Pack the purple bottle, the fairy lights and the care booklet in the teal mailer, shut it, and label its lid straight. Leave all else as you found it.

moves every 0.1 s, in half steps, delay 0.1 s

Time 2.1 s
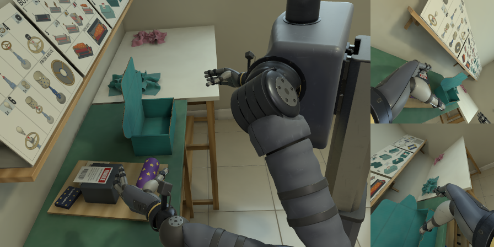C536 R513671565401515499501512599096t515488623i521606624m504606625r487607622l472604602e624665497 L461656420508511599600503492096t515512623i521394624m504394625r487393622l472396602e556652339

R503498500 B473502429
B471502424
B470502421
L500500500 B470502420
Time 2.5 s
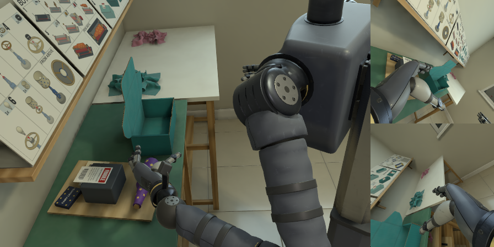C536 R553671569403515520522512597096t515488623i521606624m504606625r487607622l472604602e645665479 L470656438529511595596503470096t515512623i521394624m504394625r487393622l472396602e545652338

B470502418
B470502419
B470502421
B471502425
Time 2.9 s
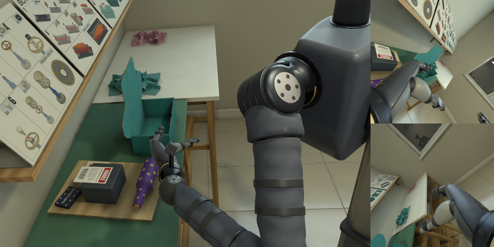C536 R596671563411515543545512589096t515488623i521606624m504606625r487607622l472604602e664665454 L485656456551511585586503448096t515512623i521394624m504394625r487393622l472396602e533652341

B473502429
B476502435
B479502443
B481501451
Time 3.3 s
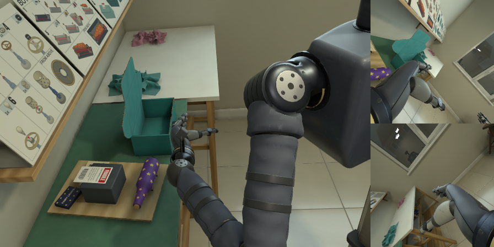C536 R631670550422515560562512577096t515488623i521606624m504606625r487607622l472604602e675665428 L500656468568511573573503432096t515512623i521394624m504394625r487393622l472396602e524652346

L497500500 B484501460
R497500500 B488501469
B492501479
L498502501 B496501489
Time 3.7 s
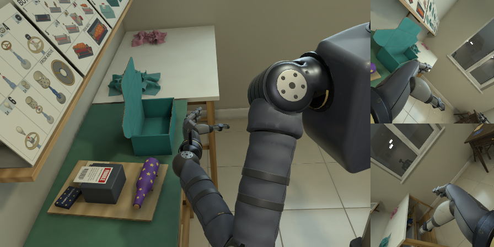C536 R649670539429515569570512570096t515488623i521606624m504606625r487607622l472604602e679665412 L509656472575511565565503424096t515512623i521394624m504394625r487393622l472396602e519652349

R495500504 B502501493
B510501485
R498502504 B518500469
R501504504 B527499452
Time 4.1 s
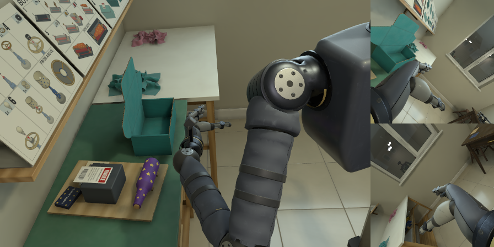C536 R652670539431515571573512568096t515488623i521606624m504606625r487607622l472604602e679665410 L511656477577511562563503422096t515512623i521394624m504394625r487393622l472396602e517652352

R504504505 B534499441
L501500507 B540498433
B544497425
L503500503 B546497421
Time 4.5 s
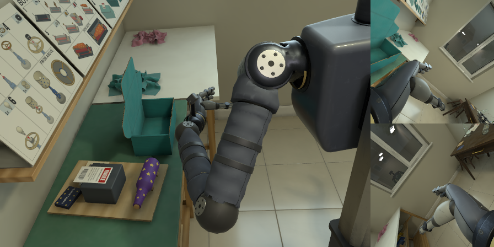C536 R671670544445515582583512554096t515488623i521606624m504606625r487607622l472604602e675665411 L521656506587511548548503412096t515512623i521394624m504394625r487393622l472396602e506652379

R503500500 B545497424
B542497428
B538497435
B531498447
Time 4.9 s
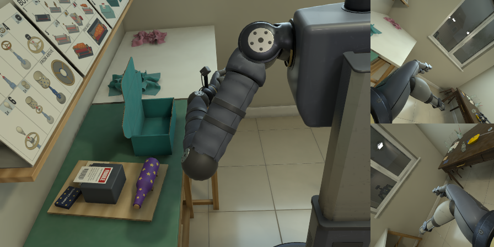C536 R695671544463515592593512535096t515488623i521606624m504606625r487607622l472604602e671665413 L540656540595511528528503404096t515512623i521394624m504394625r487393622l472396602e498652419

L499498496 B524499461
R497498497 L498498494 B515499475
R496498498
R496498498 L495498494 B502499504
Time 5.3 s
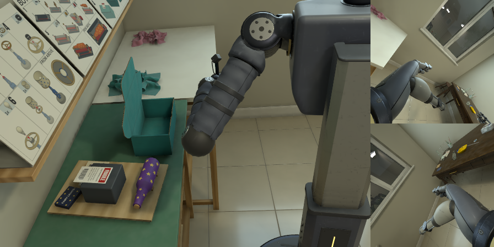C536 R706671542473515595596512525096t515488623i521606624m504606625r487607622l472604602e668665415 L552656554598511518518502402096t515512623i521394624m504394625r487393622l472396602e498652442

B504499514
L499500498 B507499521
B510500528
R501502507 L501502504 B512500535
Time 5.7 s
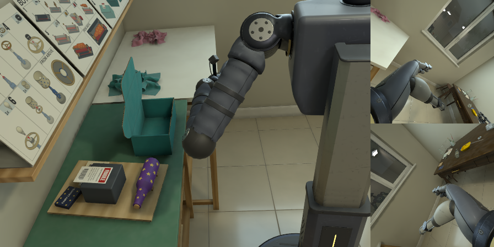C536 R702670548469515594595512529096t515488623i521606624m504606625r487607622l472604602e669665419 L548656553597511522522503402096t515512623i521394624m504394625r487393622l472396602e498652441

L498500501 B515500541
B517500547
R497500500 B520500554
B522501561
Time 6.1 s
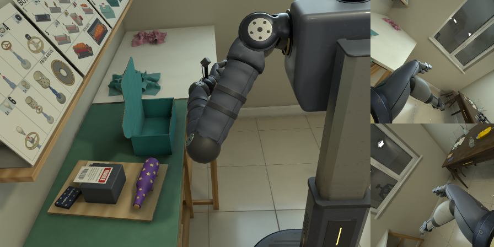C536 R690670567458515589591512541096t515488623i521606624m504606625r487607622l472604602e673666433 L536656553593511534534503406096t515512623i521394624m504394625r487393622l472396602e501652435

L498502501 B524501567
B525501571
B527501574
B529502579
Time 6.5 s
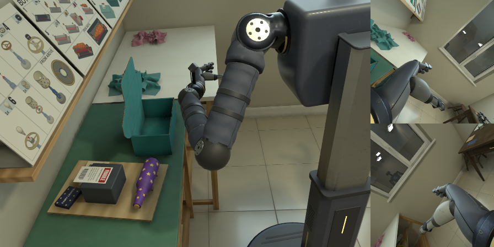C536 R666671593441515580581512557096t515488623i521606624m504606625r487607622l472604602e675666458 L518656549585511551552503414096t515512623i521394624m504394625r487393622l472396602e507652427

R498500501 B530502583
L498500501 B530502585
B531502587
B532503589
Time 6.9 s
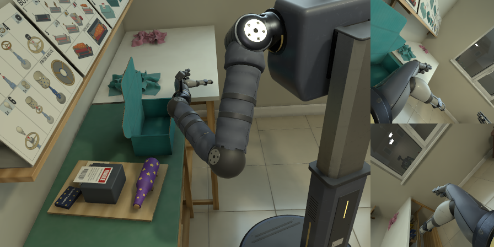C536 R631671619424515563565512575096t515488623i521606624m504606625r487607622l472604602e672666488 L498656541570511570570503429096t515512623i521394624m504394625r487393622l472396602e515652419

B532503589
B531503587
B531503584
B531503583
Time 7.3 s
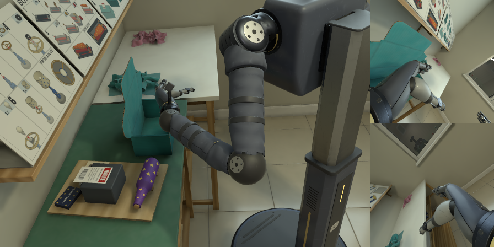C536 R588671635410515542544512589096t515488623i521606624m504606625r487607622l472604602e661666520 L479656525550511586586503450096t515512623i521394624m504394625r487393622l472396602e527652413

B530503580
B528503577
B527502572
B526502567
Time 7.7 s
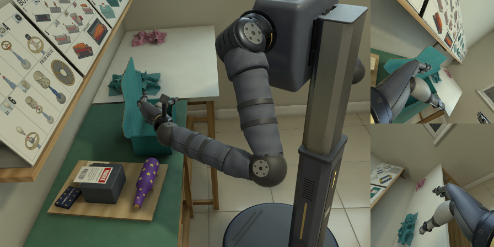C536 R545671640403515519521512597096t515488623i521606624m504606625r487607622l472604602e643666546 L465656507528511595596503472096t515512623i521394624m504394625r487393622l472396602e539652410

B524502563
B522502558
R502498499 L500500500 B519502551
B517501545
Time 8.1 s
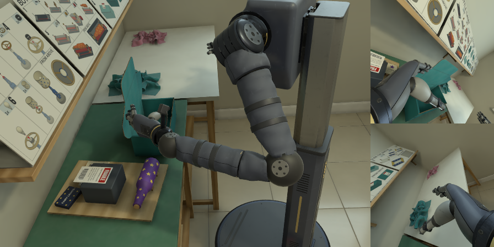C536 R512671637401515501503512599096t515488623i521606624m504606625r487607622l472604602e625666563 L458656492510511599599503490096t515512623i521394624m504394625r487393622l472396602e549652409

B515501539
R503500500 B512501533
L500500503 B509501526
R503500500 B507501519
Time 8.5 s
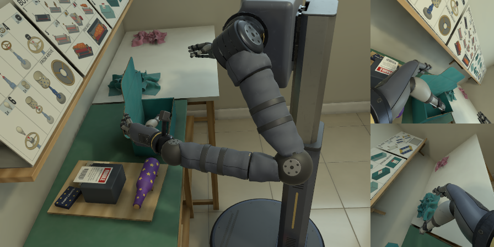C536 R493671632402515490492512599096t515488623i521606624m504606625r487607622l472604602e612666572 L455656482499511599600503501096t515512623i521394624m504394625r487393622l472396602e555652410

B504501511
R504500502
hold
hold
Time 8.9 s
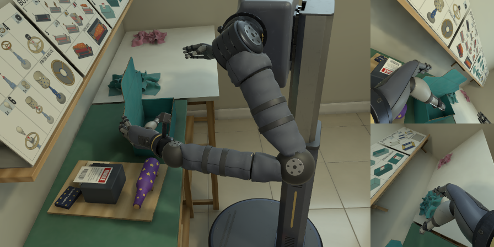C536 R488671631402515488489512599096t515488623i521606624m504606625r487607622l472604602e608666574 L454656480496511599600503503096t515512623i521394624m504394625r487393622l472396602e556652411

hold
hold
R493496498512490498500 L498512494485498504500t500495501i500505501m500506500r500506500l500504502 B500500500
R489494496524482498500 L498524488468498508500t500492501i500508501m500501500
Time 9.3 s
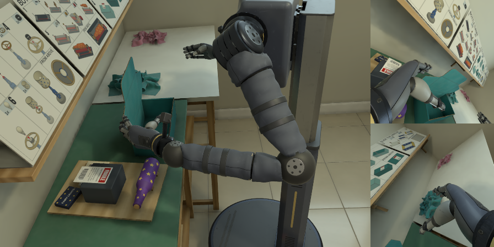C536 R488671631402515487489511599096t515488623i521606624m504606625r487607622l472604602e608665574 L454656480496512599600503503096t515512623i521395624m504394625r487393622l472396602e556652411

R489492496532478498500 L498528488462498510500t500486503i500508502m500505500r500507500l500505503
R488492494532478498500 L498530488462496510500t500496500i500503500r500503500l500499499
R485492494530476496500 L498530488462496510500t500497500i500504500m500505500r500505500l500504502
R486492496529476497500 L498530488462496510500t500500499i500502499m500505500r500504500l501500500
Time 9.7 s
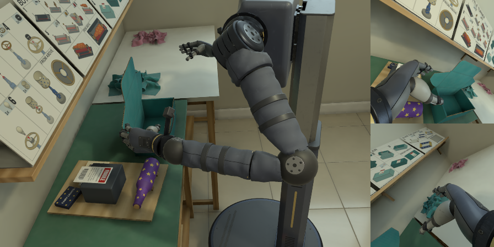C536 R486669629405521475473490596096t515488623i521606624m504606625r487607622l472604602e611661586 L454664477492538592599511504084t515501625i521404626m504400625r488401622l472400604e555645403

R486492496529478497500 L498530488462496510500m500505500l500504502
R487492493530478496500 L500530490462498510500t500488501i500505501
R486490496532478498500 L500530490462498510500t500501500i500501500
R486490496530478499500 L500532490462496510500t500503500i500499500
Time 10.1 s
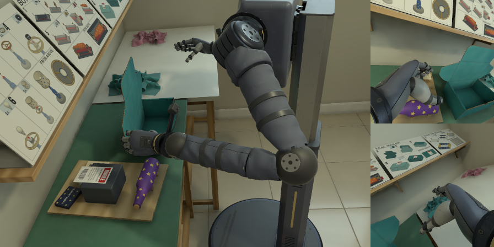C536 R483668628411531466457470585096t515488623i521606624m504606625r487607622l472604602e612655600 L453671474487561578598520501073t515495625i521408626m504405625r488405622l472404606e552638397

R488492494529478497500 L498532491462496510500t500506499
R487492493529476497500 L499532493461496508500
R487490493530476496500 L501534492461496508500
R485490494530478496500 L502534493462496510500
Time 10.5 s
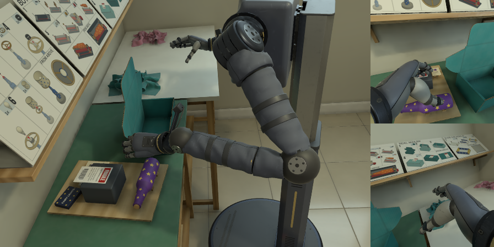C536 R480666626418540459443454568096t515488623i521606624m504606625r487607622l472604602e610648613 L453679472480579557596526498080t515501624i521406626m504405625r488405622l472404607e557648407

R485490494529478497500 L502534496462496510500
R487490493530478499500 L503534497462498510500
R487492493532478498500 L504536499462498510500
R485492491530478496500 L504536499462496510500
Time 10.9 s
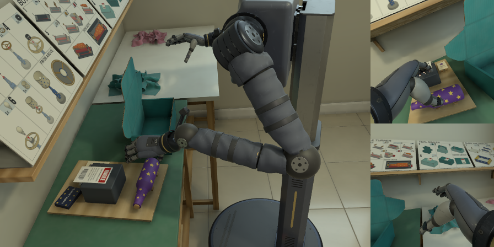C536 R478665624426551456433442546096t515488623i521606624m504606625r487607622l472604602e607640625 L453687470472590533594532492080t515501624i521406626m504405625r488405622l472404607e562655418

R485490491529478497500 L506536501462496510500
R487490493529478497500 L507536502463498509500e518514545
R487490493530476496500 L504522502477498506500e507506518
R485490491530476496500 Le500502503
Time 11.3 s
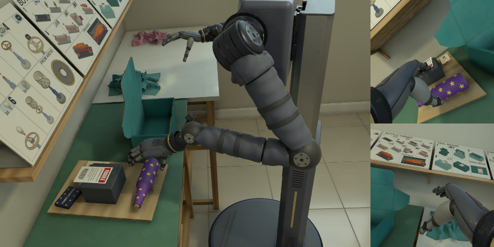C536 R475663623435563457426436520096t515488623i521606624m504606625r487607622l472604602e601631634 L454694469465593508592536485080t515501624i521406626m504405625r488405622l472404607e567660430

R484490490529478497500
R484490490530478499500 L499500498
R487490490532478498500
R487492490530478496500
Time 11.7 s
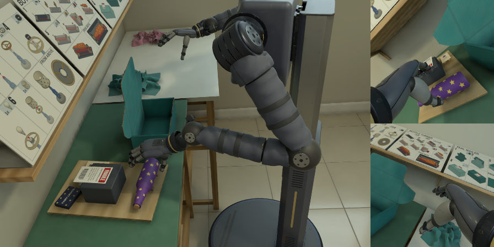C536 R472662621443573462423436493096t515488623i521606624m504606625r487607622l472604602e594621642 L454694469465593506592536485080t515501624i521406626m504405625r488405622l472404607e567660430

R487492490529478497500
R485490491529478497500
R487490490529476497500
R487490490532478498500
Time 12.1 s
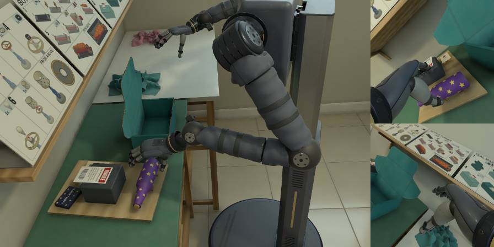C536 R469661619450582471425443467096t515488623i521606624m504606625r487607622l472604602e586613647 L454694469465593506592536485080t515501624i521406626m504405625r488405622l472404607e567660430

R487492490532478498500
R486492488529478497500
R486492488529478497500
R486492488530478496500
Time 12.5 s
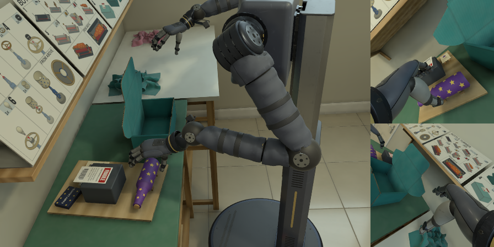C536 R467659617456588482432454443096t515488623i521606624m504606625r487607622l472604602e580612649 L454694469465593506592536485080t515501624i521406626m504405625r488405622l472404607e567660430

R486492488530476496500
R487492490527478499500
R492494493517488499500
R499498498507496499500
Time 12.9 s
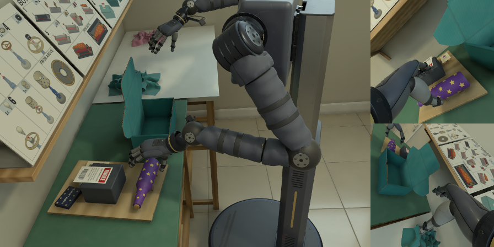C536 R464658616460591494442469425096t515488623i521606624m504606625r487607622l472604602e574614649 L454694469465593506592536485080t515501624i521406626m504405625r488405622l472404607e567660430

hold
hold
L495520504e493500495
Re500506497 L491540505e485502491
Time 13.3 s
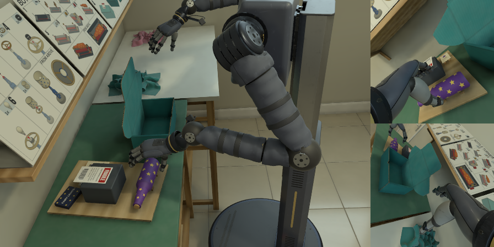C536 R464658616460591495442471424096t515488623i521606624m504606625r487607622l472604602e573614649 L454695469465593506592536485080t515501624i521406626m504405625r488405622l472404607e567660430

L490546503
L491544502
R500498500 L491540502
L494536502
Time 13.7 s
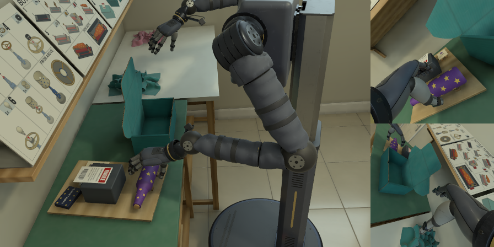C536 R464658616460591495442471424096t515488623i521606624m504606625r487607622l472604602e573615649 L452704470465593506592536485080t515501624i521406626m504405625r488405622l472404607e564661430

L496530501
L496522501
hold
hold
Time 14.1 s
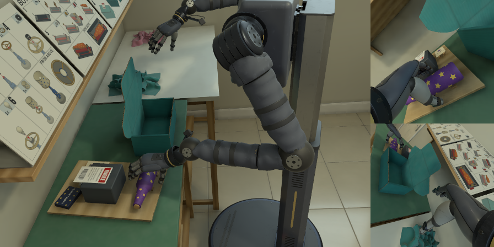C536 R464658616460591495442471424096t515488623i521606624m504606625r487607622l472604602e573615649 L450710470465593506592536485080t515501624i521406626m504405625r488405622l472404607e563663433

L500500500
Lt500491500i500507500m500508500r500508500l501516503
Lt500488500i500511500m500512500r500512500l501519503
Lt500488500i500511500m500512500r500512500
Lt500489500i500511500m500512500r500512500l500504500
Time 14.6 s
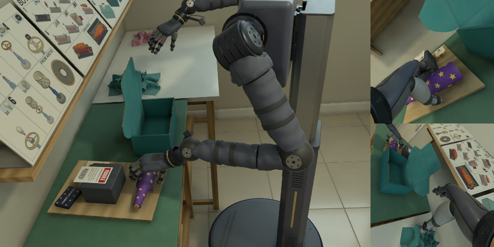C536 R464658616460591495442471424096t515488623i521606624m504606625r487607622l472604602e573615649 L450710470465593506592536485066t515494624i521412626m504412625r488412622l473418609e563663433

Lt500499500i500503500m500503500r500505500l500497500
Lt500489499i500505499m500502499r500504500l500498500
Lt502471494i500512498m500506498
Lt504457487i499521496m500511498r500505499
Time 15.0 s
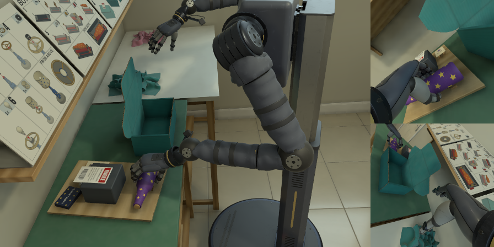C536 R464658616460591495442471424096t515488623i521606624m504606625r487607622l472604602e573615649 L450710470465593506592536485052t515487624i521420625m504420625r488421622l473420610e563663433

Lm500511498r500506499
Lt503457486i499525495m500515497l500504500
L500500500t503458486
Lt502461487i500523495m501514497
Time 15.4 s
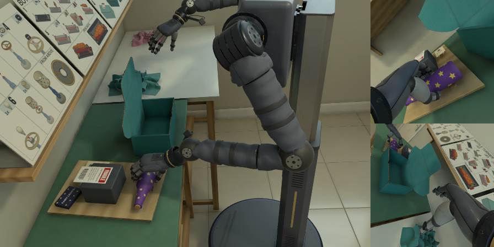C536 R464658616460591495442471424096t515488623i521606624m504606625r487607622l472604602e573615649 L451710470465593506592536485048t516484624i520421625m503421625r487421622l473423610e563663433

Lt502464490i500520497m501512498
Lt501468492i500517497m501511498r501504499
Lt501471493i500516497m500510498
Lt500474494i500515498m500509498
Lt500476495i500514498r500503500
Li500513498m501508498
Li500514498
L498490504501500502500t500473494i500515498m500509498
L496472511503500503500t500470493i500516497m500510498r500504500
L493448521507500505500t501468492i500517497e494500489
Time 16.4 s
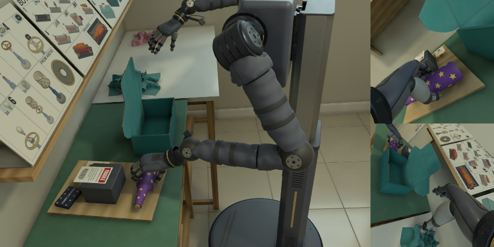C536 R464658616460591495442471424096t515488623i521606624m504606625r487607622l472604602e573615649 L450710470464593506592536485049t516485624i521421625m504421625r487421622l473424610e563663433

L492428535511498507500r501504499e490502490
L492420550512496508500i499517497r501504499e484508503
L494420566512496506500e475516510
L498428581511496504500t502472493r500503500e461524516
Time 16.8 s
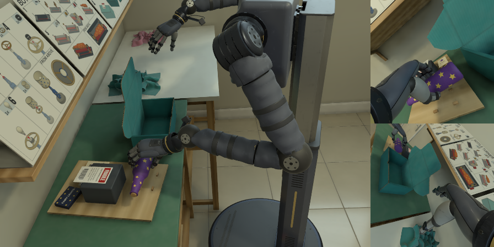C536 R464658616460591495442471424096t515488623i521606624m504606625r487607622l472604602e573615649 L449696478460591512590541489047t515483624i521421625m504421625r488423621l473425610e561664432

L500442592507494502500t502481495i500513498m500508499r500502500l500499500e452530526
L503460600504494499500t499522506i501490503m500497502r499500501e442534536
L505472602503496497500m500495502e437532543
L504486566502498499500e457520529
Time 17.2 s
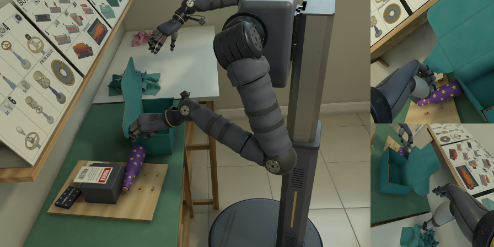C536 R464658616460591495442471424096t515488623i521606624m504606625r487607622l472604602e573615649 L449683497458589515590543495012t516460620i521436624m504431624r488426621l473424610e552670438

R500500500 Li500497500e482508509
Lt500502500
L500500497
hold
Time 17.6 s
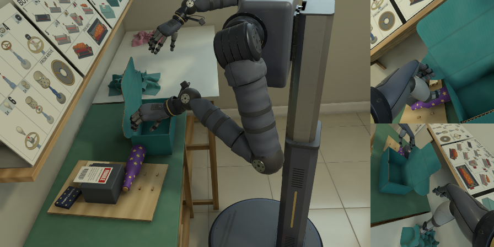C536 R464658616460591495442471424096t515488623i521606624m504606625r487607622l472604602e573615649 L449682505458590515590543496039t515480624i521426626m504426625r487425622l473424610e546673442

hold
L519516479500500503500t500506500i500495500m500494500r500495500l500494500
L536534456t500514500i500486500m500486500r500487500l500486499
L527550437493502501500t500516500i500485500m500484500r500485500
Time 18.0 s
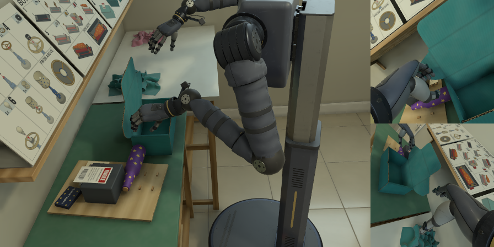C536 R464658616460591495442471424096t515488623i521606624m504606625r487607622l472604602e573615649 L450683504458589515590543496042t515481624i521425626m504425625r487424622l473422610e549672440

L500556433486504498500l500493499
L470554447482506497500
L451544468483504495500m500499500l500498500e447502469
L462524484490502498500i500499500l500498499
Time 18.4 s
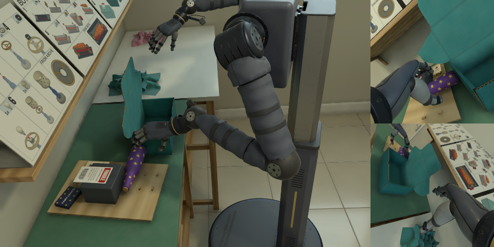C536 R464657616460591495442470424096t515488623i521606624m504606625r487607622l472604602e573615649 L452694491459591509590542490072t515497624i521410626m504409625r487409622l473409609e552666428

hold
hold
hold
hold
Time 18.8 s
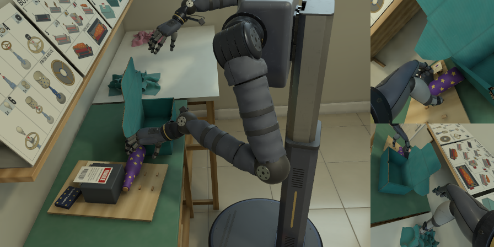C536 R464658616460591495442471424096t515488623i521606624m504606625r487607622l472604602e573615649 L447697489460591506590541487073t515498624i521409626m504409625r487409622l473411609e546667426

hold
L498502501
hold
hold
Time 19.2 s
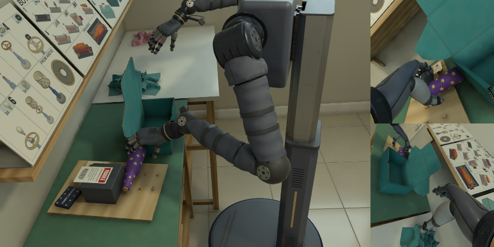C536 R464658616460591495442471424096t515488623i521606624m504606625r487607622l472604602e573615649 L447697489460591506590541487073t515498624i521409626m504409625r487409622l473411609e546667426

hold
hold
L487516503
L475532507500498500500
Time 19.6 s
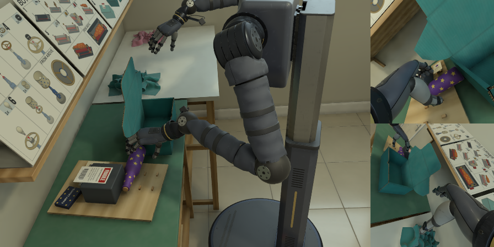C536 R464658616460591495442471424096t515488623i521606624m504606625r487607622l472604602e573615649 L447697489460591506590541487073t515498624i521409626m504409625r487409622l473411609e546667427

L471536508
L473536508
L475534507
L477530506
